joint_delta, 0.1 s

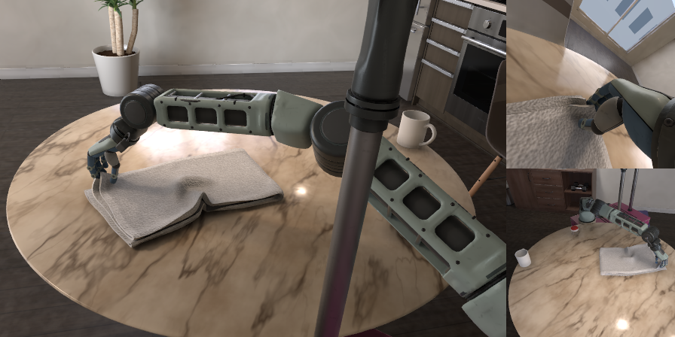R joints -66 66 57 48 -49 47 -4, 288 850 781, 0 0 -100, -31 95 0, 21, tips 13 23 105, 17 57 105, 3 56 105, -10 56 102, -23 57 92. Camera -310 122 1337, 75 43 -50, 52 -85 5

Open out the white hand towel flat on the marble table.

R500499500499500501500502t500497500i500502500m500503500r500504500l500504500
